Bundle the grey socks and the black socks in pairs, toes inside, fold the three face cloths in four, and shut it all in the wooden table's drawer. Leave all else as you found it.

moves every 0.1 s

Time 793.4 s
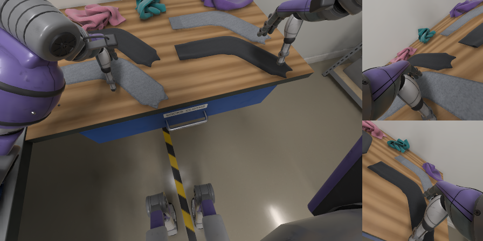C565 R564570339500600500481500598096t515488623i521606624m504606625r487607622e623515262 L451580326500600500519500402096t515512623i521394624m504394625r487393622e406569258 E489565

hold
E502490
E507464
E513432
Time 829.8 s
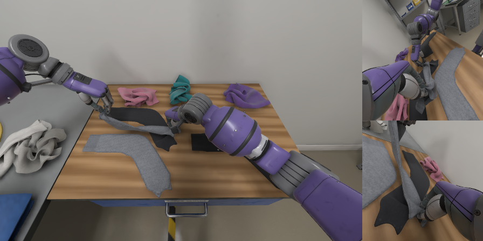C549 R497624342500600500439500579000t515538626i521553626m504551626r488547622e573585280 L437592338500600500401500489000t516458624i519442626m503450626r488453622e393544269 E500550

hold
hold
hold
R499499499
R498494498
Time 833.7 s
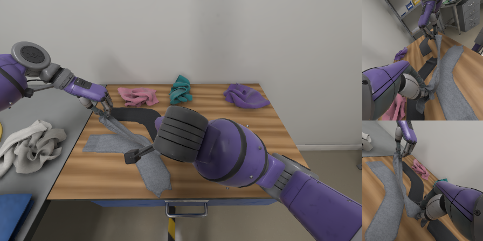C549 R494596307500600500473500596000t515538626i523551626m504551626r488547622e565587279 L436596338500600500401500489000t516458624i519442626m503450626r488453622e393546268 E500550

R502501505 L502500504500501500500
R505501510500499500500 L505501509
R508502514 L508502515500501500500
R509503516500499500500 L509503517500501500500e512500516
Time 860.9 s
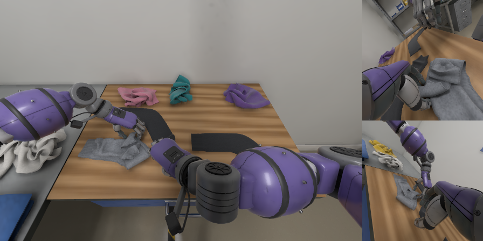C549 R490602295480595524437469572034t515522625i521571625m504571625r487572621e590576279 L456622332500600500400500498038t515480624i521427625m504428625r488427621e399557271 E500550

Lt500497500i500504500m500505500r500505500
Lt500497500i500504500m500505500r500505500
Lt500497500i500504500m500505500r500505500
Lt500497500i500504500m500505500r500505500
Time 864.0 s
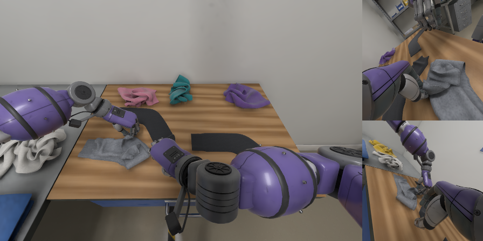C549 R490602295480595524437469572034t515522625i521571625m504571625r487572621e590576279 L455620331500600500400500498000t515462625i518450625m505451626r487453622e398557271 E500550

L497487496
L497488493
L496491492
L495495490
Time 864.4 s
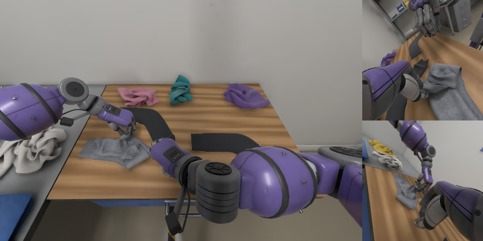C549 R490602295480595524437469572034t515522625i521571625m504571625r487572621e590576279 L454615329500600500400500498000t515462625i518450625m505451626r487453622e396554268 E500550

L494498488
L493500487
L493500486
L495502487
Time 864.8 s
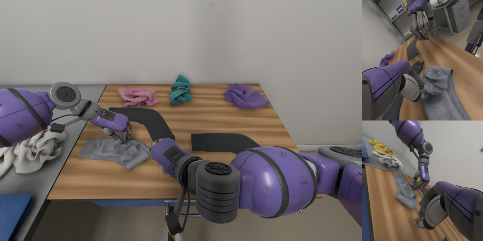C549 R490602295480595524437469572034t515522625i521571625m504571625r487572621e590576279 L451615323500600500400500498000t515462625i518450625m505451626r487453622e392553263 E500550

L496504488
L496507490
L497510493
L498510495
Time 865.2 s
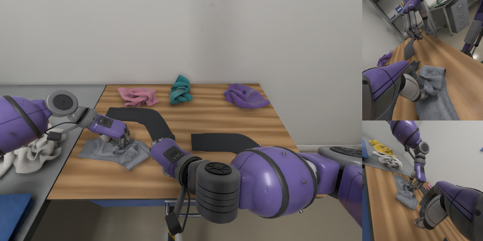C549 R490602295480595524437469572034t515522625i521571625m504571625r487572621e590576279 L450619319500600500400500498000t515462625i518450625m505451626r487453622e390553260 E500550

L499507497
L499504498
hold
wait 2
Lt502479491i502512495m499506496r500498500
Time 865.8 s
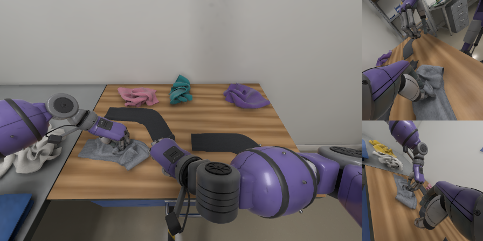C549 R490602295480595524437469572034t515522625i521571625m504571625r487572621e590576279 L449620318500600500400500498000t515462625i518450625m505451626r487453622e390553259 E500550

Lt501493496i503500499m498494498r499489501
Lt500509499i502485501m499485500r499479501
Lt500515499i502480500m500481500r500479500
Lt500517500i501480499
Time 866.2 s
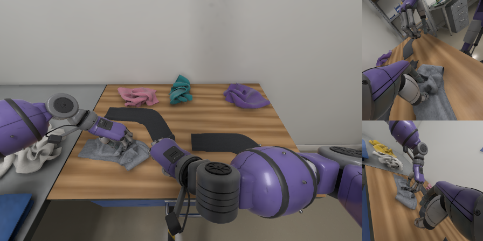C549 R490602295480595524437469572034t515522625i521571625m504571625r487572621e590576279 L449620318500600500400500498016t515469624i520438626m504438625r487434622e390553259 E500550

Lt500509500m500491499
Li500496500m500495500
Lt500500501i500500501
hold
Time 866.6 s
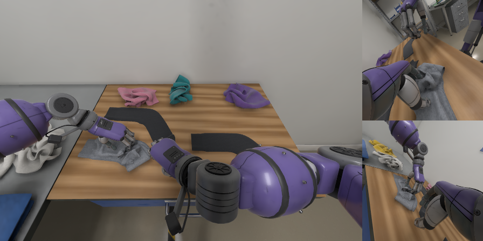C549 R490602295480595524437469572034t515522625i521571625m504571625r487572621e590576279 L449620318500600500400500498035t515478624i521428625m504429625r487428622e390553259 E500550

Li500501500
hold
L500499500
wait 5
L500499500
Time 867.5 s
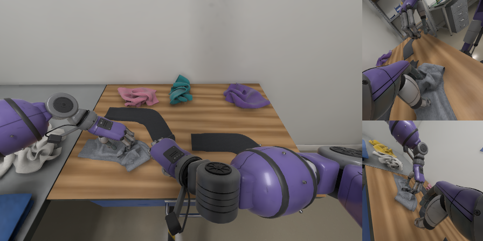C549 R490602295480595524437469572034t515522625i521571625m504571625r487572621e590576279 L449620318500600500400500498034t515478625i521429625m504429625r487428622e390553259 E500550

hold
hold
hold
hold
L500496500e499495502
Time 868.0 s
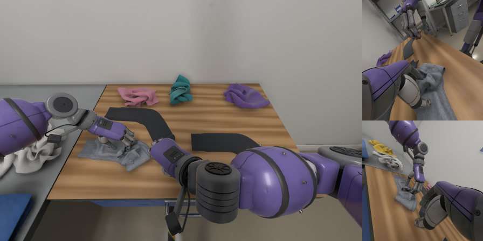C549 R490602295480595524437469572034t515522625i521571625m504571625r487572621e590576279 L449619318500600500400500498034t515478625i521429625m504429625r487428622e390553259 E500550

L500489500
L499482501
L498476501
L496475501
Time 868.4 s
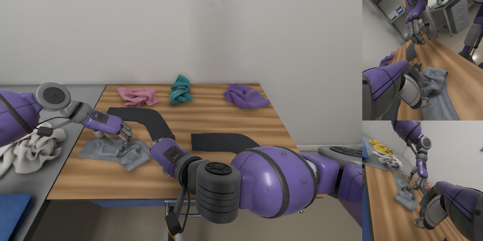C549 R490602295480595524437469572034t515522625i521571625m504571625r487572621e590576279 L449610318500600500400500498034t515478625i521429625m504429625r487428622e388549259 E500550

L494480501
L490485502500499500500
L484488504500498500500
L477491505499498500500
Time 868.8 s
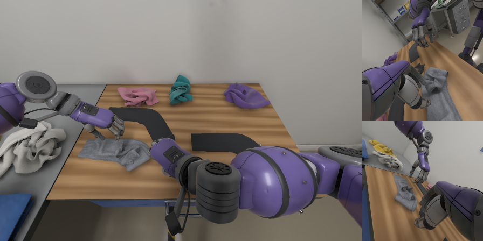C549 R490602295480595524437469572034t515522625i521571625m504571625r487572621e590576279 L443604319500600500400500496034t515478625i521429625m504429625r487428622e387546257 E500550

L471493507500498500500
L467495508500498500500
L466497507
L469498507500499500500
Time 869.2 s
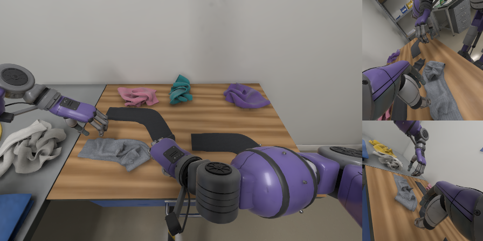C549 R490602295480595524437469572034t515522625i521571625m504571625r487572621e590576279 L429602323500600500400500494034t515478625i521429625m504429625r487428622e386545255 E500550

L476499505
L484500503
hold
hold
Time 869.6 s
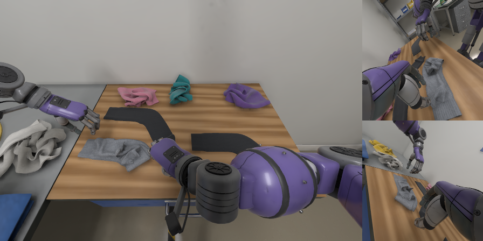C549 R490602295480595524437469572034t515522625i521571625m504571625r487572621e590576279 L423602324500600500400500494034t515478625i521429625m504429625r487428622e385545255 E500550

L500500500
L500500500500499500500
hold
hold
R503499503499500499500 L503500499500503501500t500504500i500496500m500496500r500496500e501498503
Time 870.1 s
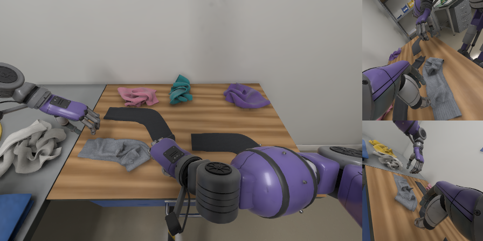C549 R490602295480595524437469572034t515522625i521571625m504571625r487572621e590576279 L423602324500600500400500493034t515478625i521429625m504429625r487428622e385545254 E500550

R506499507498499499500 L507499497500506501500e501497504
R510498510498498498500 L512498495500508501500
R513498512497496497500 L517498493500511501500
R515497515497496497500 L519498492500513501500
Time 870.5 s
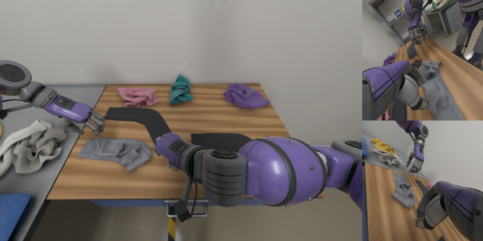C549 R494601299482596520434473570034t515522625i521571625m504571625r487572621e594571280 L428601321499600500400499505042t515481625i521425625m504425625r487424622e386544256 E500550

R516497516496496496500 L521499491500514502500
R517497515496495496500 L521499491501514502500
R518497515496495496500e517475500 L522499490501515502500
R518498514496496496500e515477499 L522499490500515502500
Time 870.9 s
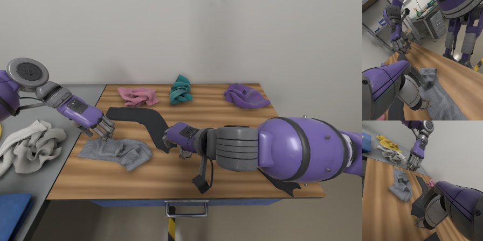C549 R502600305487598513428481567034t515522625i521571625m504571625r487572621e602561280 L437601317496600502404495527042t515482625i521425625m504425625r487424622e388545260 E500550

R517498514496496496500e514480498 L523500490500515501500
R517498514496495497500e512481497 L523500491500515501500
R518499513497495496500 L523500490500515502500
R520500512497495496500 L525501489501514502500
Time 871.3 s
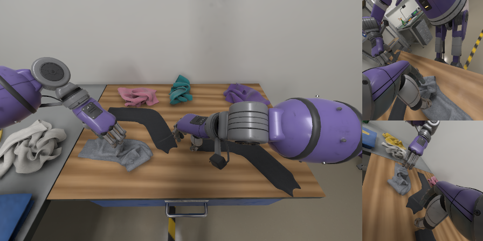C549 R510600311492599507423489563034t515522625i521571625m504571625r487572621e607553279 L447601313494600504413493548042t515482625i521425625m504425625r487424622e392547266 E500550

R521500512497495497500 L527504487501513501500
R523500513498494497500 L530506486501514501500
R523500512498494497500 L530508486501514501500
R522500510498494497500 L528510487501514501500
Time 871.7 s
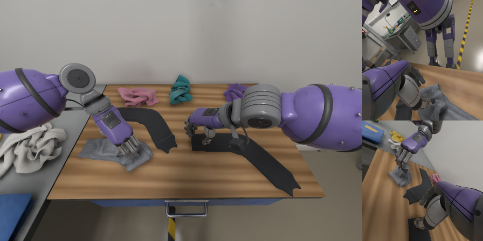C549 R520600316496600503417495556034t515522625i521571625m504571625r487572621e612547276 L460603308493600507425490565042t515482625i521425625m504425625r487424622e396551271 E500550

R518499508498495498500 L523511489500513501500e514506515
R512500506498495498500 L516513493501512501500
R506500504499495498500 L509514497501510501500
L504519498
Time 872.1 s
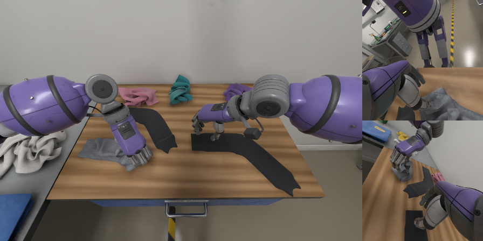C549 R525599319499600500413499549034t515522625i521571625m504571625r487572621e614545275 L467609305492599509438488578042t515482625i521425625m504425625r487424622e402554277 E500550

L502523499500502500500
L500524500
L500524500
L500520500
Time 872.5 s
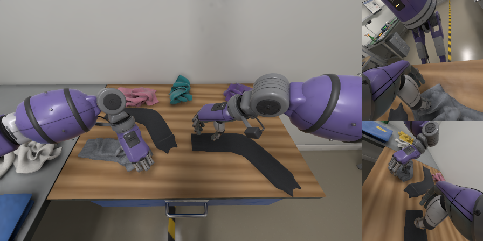C549 R526599319499600500413499549034t515522625i521571625m504571625r487572621e614545275 L468619304493599509439488579042t515482625i521425625m504425625r487424622e404558276 E500550

L500515500
L500508500
hold
R500500500
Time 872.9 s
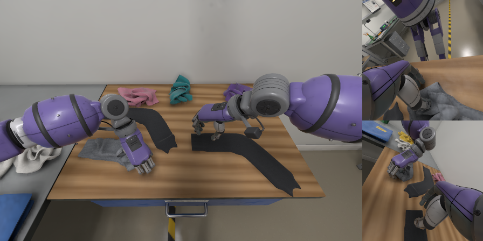C550 R519598319499600500413499550034t515522625i521571625m504571625r487572621e606543273 L461621305493599510440488579042t515482625i521425625m504425625r487424622e397558277 E500550

hold
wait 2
L499502501t500493500i500505500m500505500r500506500
L498502502
L498502503i500505500m500505500r500506500
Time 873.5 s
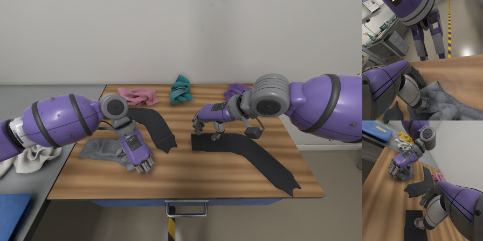C549 R526599319499600500413499549034t515522625i521571625m504571625r487572621e614545275 L467623305492599510439487578034t515478625i521429625m504429625r487430622e404560276 E500550

L498502502t500494500i500505500m500505500r500506500
L498502502t500495500i500505500m500505500r500506500
L498503502t500495500i500505500m500505500r500506500
L498503502t500494500i500505500m500505500r500506500
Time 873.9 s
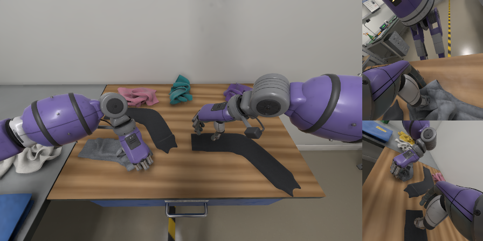C550 R519598318499600500413499550034t515522625i521571625m504571625r487572621e607543273 L460621306492599510440487579023t515473625i521435625m504435625r487437622e397558277 E500550

L498503502t500494500i500505500m500505500r500506500
L498503502t500494500i500505500m500505500r500506500
L498503501t500493499i500505500m500505500r500506499
L498504501t500493499i500506500m500505500r500506499
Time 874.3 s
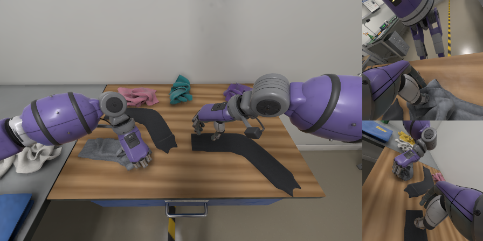C550 R519598318499600500413499550034t515522625i521571625m504571625r487572621e607543273 L459621307492599510440487579013t515469625i521441626m504441625r487445622e397558277 E500550

L498504502t500498500i500506500m500505500r500506500
L498504502t500499500i500507500m500505500r500505500
L498504502i500508499m500506499r501506500
L498504502i500509498m500506499
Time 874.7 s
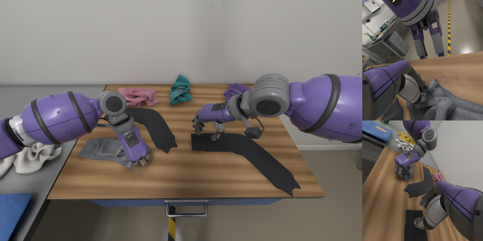C550 R519598319499600500413499550034t515522625i521571625m504571625r487572621e606543273 L459621308493599510440487579005t515467625i522447626m504447626r487451622e397558278 E500550

Lm500506500
Lm500506500
Lt500492498i499506498m500502498
L498504501t501480494i498512495m501505496
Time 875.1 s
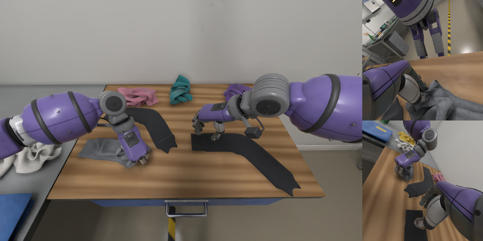C550 R519598319499600500413499550034t515522625i521571625m504571625r487572621e606543273 L459621308493599510440487579002t516467625i522450626m503449626r488453622e397558278 E500550

Lt503470488i497517492m501508495
Lt503469487i497518491
L499504500
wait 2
L499501500499499500500m502509495
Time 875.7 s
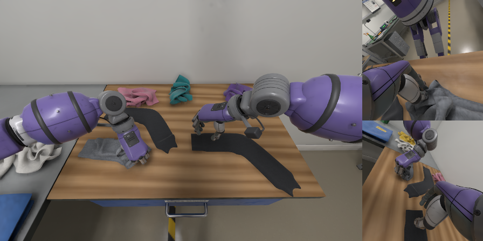C550 R519598319499600500413499550034t515522625i521571625m504571625r487572621e606543273 L459621308493599510440487579000t516464624i522449626m503449626r488453622e397558278 E500550

L499497500499498499500
L498492500498498499500
L497488500498497499500
L497485501498496498500e495491499
